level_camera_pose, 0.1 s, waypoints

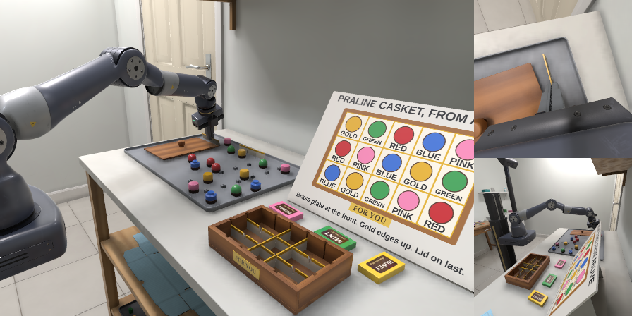R -103 361 1249, 4 90 44, 79 -30 54, 1. Base. Camera 393, 0 34 94, 100 -1 0
R474590562504590544579470554001 B500500500

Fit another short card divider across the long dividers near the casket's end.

R475586562504590544579470554000
